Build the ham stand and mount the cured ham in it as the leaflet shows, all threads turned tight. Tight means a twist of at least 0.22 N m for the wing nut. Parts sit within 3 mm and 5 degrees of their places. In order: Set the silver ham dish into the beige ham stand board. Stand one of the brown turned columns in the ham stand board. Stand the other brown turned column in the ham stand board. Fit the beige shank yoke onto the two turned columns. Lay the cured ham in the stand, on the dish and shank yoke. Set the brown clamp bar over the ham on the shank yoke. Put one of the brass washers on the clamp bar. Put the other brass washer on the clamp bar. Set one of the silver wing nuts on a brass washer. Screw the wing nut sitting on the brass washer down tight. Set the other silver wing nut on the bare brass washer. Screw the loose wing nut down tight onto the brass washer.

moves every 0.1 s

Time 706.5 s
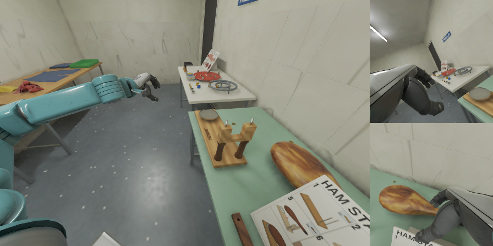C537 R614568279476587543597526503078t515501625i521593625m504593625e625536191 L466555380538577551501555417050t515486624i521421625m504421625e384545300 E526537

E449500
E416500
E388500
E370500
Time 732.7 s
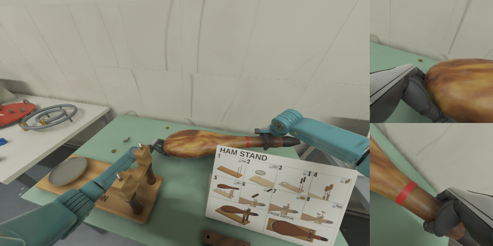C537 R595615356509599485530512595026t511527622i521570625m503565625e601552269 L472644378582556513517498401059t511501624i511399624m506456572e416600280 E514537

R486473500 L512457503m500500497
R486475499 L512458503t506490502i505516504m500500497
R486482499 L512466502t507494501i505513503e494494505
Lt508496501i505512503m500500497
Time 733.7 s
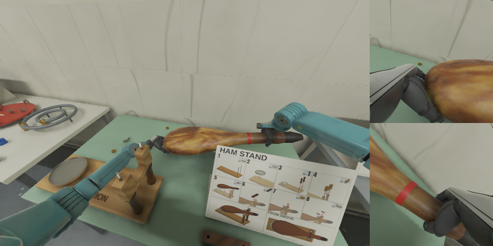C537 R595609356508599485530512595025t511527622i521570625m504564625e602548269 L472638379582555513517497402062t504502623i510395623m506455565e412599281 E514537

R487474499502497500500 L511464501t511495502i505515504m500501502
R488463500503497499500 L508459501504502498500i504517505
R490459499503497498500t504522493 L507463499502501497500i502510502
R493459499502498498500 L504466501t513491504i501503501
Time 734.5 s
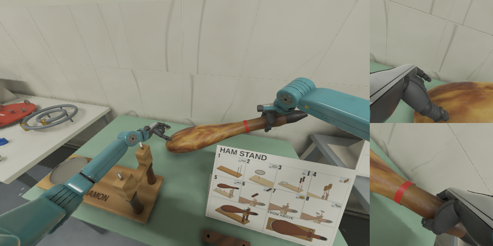C537 R589589358512599488527508596019t517531622i522570625m504559622e602539271 L475617381584552514515503401058t517503624i515403626m506456573e409596283 E514537

R502513498498500502500 L499513499
hold
hold
R497505498 L491504498
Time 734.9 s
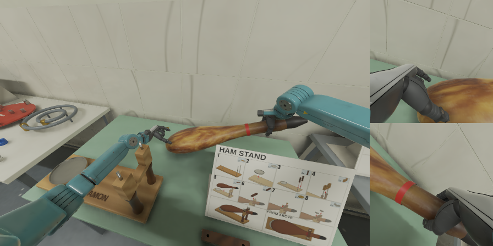C537 R591593357511599488528509596019t515531622i522570625m504559622e602541271 L475620380584553514515503401059t516504625i515403626m506456574e409597283 E514537

R501516498 L484510498
R502522497498499501500 L479512497
R500521497 L480510497
R499521497 L487507498
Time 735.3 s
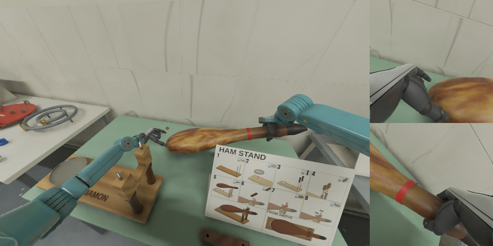C537 R594602356510599487528509595019t514531622i521570624m504559622e603545269 L468624379584553514515503401059t516504625i515403626m506456574e405596281 E514537

R499521497
R500521497 L498500500
R499521497499498501500
R499519498
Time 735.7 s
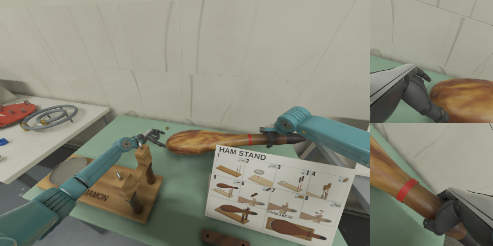C537 R597612355509599487528510596019t514531622i521570624m504560623e604550267 L467625379584553514515503401059t516504625i515403626m506456574e405596280 E514537

R498516498
R497512499
R496510498
R495506499
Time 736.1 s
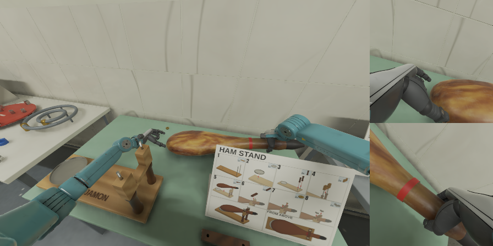C537 R599618354508599488527509596019t514531622i521569624m504560623e604553267 L467625379584553514515503401059t516504625i515403626m506456574e405596280 E514537

hold
hold
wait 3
L498500500
L498501500
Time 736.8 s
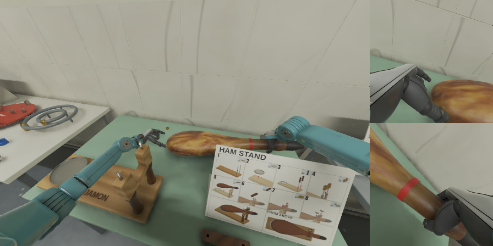C537 R599620354508599488527509596019t514531622i522569624m504560623e604554267 L467625379584553514515503401059t516504625i515403626m506456574e405596280 E514537

hold
hold
hold
R492498500e496497504
Re495489507
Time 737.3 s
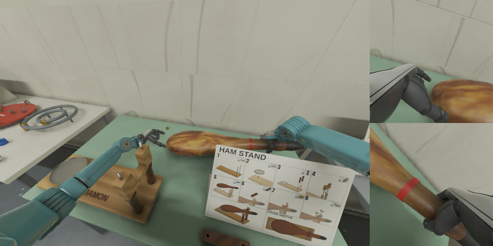C537 R599620354508599488527509596019t514531622i522569624m504560623e604554267 L467625379584553514515503401059t516504625i515403626m506456574e405596280 E514537

Re494482509
Re493478510
Re491479511
Re489480511
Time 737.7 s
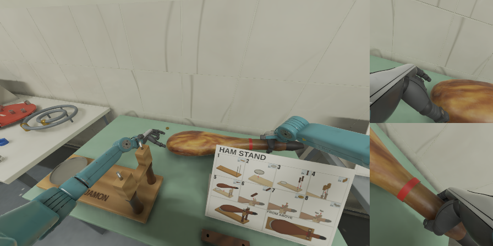C537 R599620354508599488527509596019t514531622i522569624m504560623e604547268 L467625379584553514515503401059t516504625i515403626m506456574e405596280 E514537

Re487476513
R492498500e487473513
Re479459518
Re479466516
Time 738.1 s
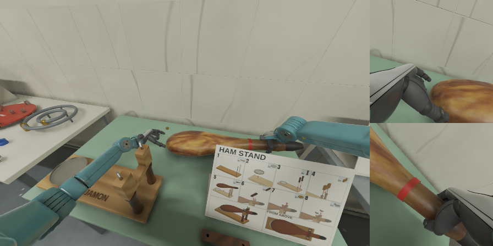C537 R599620354508599488527509596019t514531622i521569624m504560623e601539271 L467625379584553514515503401059t516504625i515403626m506456574e405596280 E514537

Re484480510
hold
hold
hold
R495496505500498499500
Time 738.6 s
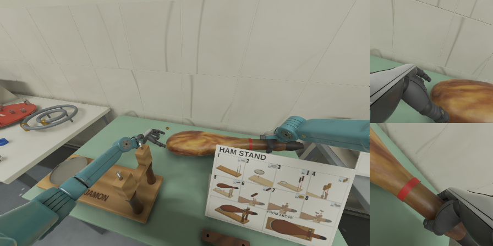C537 R599620354508599488527509596019t514531622i521569624m504560623e597534273 L467625379584553514515503401059t516504625i515403626m506456574e405596280 E514537

R496496509502496498500
R496496512503495498500e498507502
R496497511503495498500e500510501
R496497511503495498500e499509501
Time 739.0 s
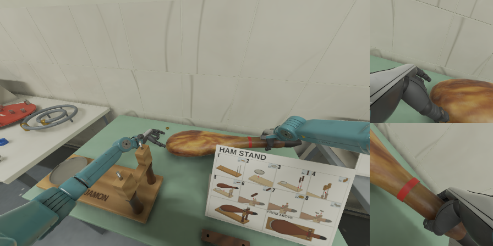C537 R600619359510599495522503598019t514531622i522569624m504560623e598537273 L467625379584553514515503401059t516504625i515403626m506456574e405596280 E514537

R496496511503494498500e498507502
R496496512504494498500e498507502
R497496511504495498500e498508502
R497497511503495498500e497509502
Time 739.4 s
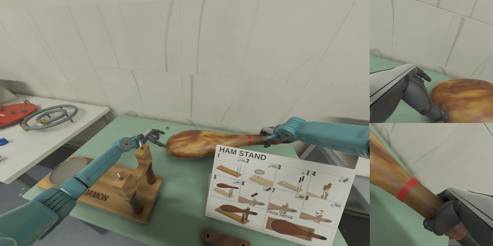C537 R601619364512599504514494599019t514530622i522569624m504560623e598541273 L466625379584553514515503401059t516504625i515403626m506456574e405596280 E514537

R497496511502495498500e496509502
R497495511503496498500e497509502
R497494510503496498500e497507502
R497494506
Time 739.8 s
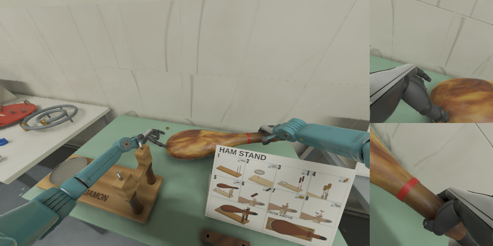C537 R601619369513598511508488599019t514530622i522569624m504560623e598545273 L467625379584553514515503401059t516504625i515403626m506456574e405596280 E514537

hold
hold
hold
L496510500500503500500
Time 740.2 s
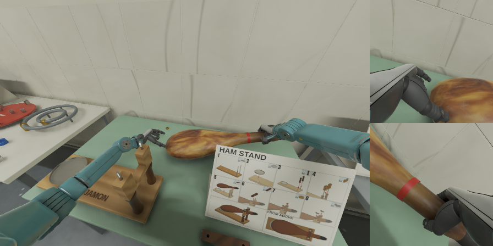C537 R601619369513598511507488599019t514530622i522569624m504560623e597546273 L467625379584553514515503401059t516504625i515403626m506456574e405596280 E514537

L493520501500507500500
L492525502500508500500
L494524502500506500500
L499525501
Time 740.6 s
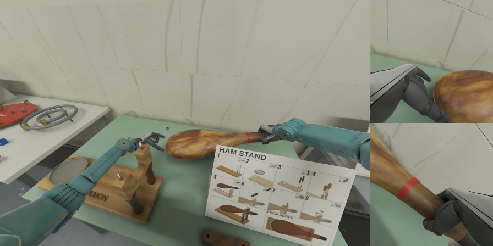C537 R601619369513598511507488599019t514530622i522569624m504560623e597546273 L464635380584553506505502400059t516504625i515403626m506456574e410597283 E514537

L504524500500502501500
L509520499
L510514500
L509509500
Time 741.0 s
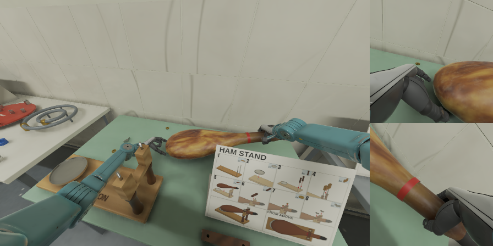C537 R601619369513598511507488599019t514530622i522569624m504560623e597546273 L468643380584554504503502400059t516504625i515403626m506456574e418598286 E514537

L505505500
L502503499
hold
L500500499
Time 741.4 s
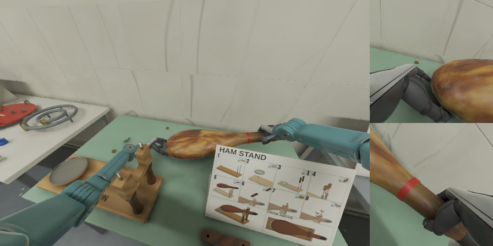C537 R601619369513598511507488599019t514530622i522569624m504560623e597546273 L469645380584554504503502400059t516504625i515403626m506456574e420598286 E514537

hold
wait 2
L502501499499500500500
L506504499498500500500
L508505499
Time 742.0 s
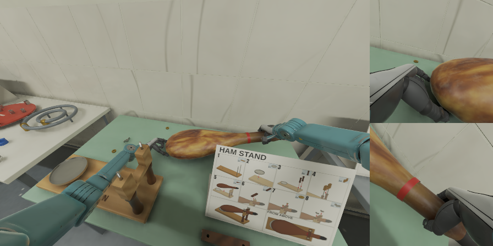C537 R601619369513598511507488599019t514530622i522569624m504560623e597546273 L471646380584554503503501400059t516504625i515403626m506456574e421598287 E514537

L508504500
R492493500 L508501499
R488493500 L509498499
R485494501 L509497498
